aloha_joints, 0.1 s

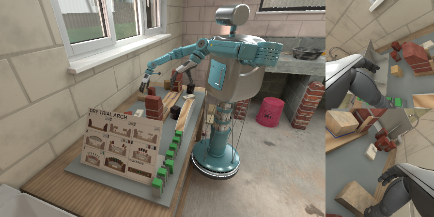R joints 72 42 -81 61 93 -40 -43, 628 -296 129, 16 -14 -98, 64 77 0, 71, tips 15 4 125, 21 89 126, 4 89 125. L joints 121 58 -105 121 71 -72 67, 483 236 364, 0 0 -100, -100 0 0, 96, tips 15 12 123, 21 -106 124, 4 -106 125. Torso joints 364. Base. Camera 794 1039 709, -21 -84 -50, -97 25 -2
[2.106, 1.009, -1.838, 2.108, 1.247, -1.260, 1.165, 1.00, 0.015, 0.012, 0.123, 0.021, -0.106, 0.124, 0.004, -0.106, 0.125, 1.258, 0.732, -1.406, 1.067, 1.618, -0.697, -0.751, 0.74, 0.015, 0.004, 0.125, 0.021, 0.089, 0.126, 0.004, 0.089, 0.125, 0.364, 0.000, 0.000, 0.000]

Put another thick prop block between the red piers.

[2.107, 1.010, -1.838, 2.109, 1.247, -1.260, 1.165, 1.00, 0.015, 0.012, 0.123, 0.021, -0.106, 0.124, 0.004, -0.106, 0.125, 1.202, 0.695, -1.358, 0.969, 1.688, -0.685, -0.960, 0.74, 0.015, 0.003, 0.125, 0.021, 0.090, 0.126, 0.004, 0.089, 0.125, 0.364, 0.000, 0.000, 0.000]
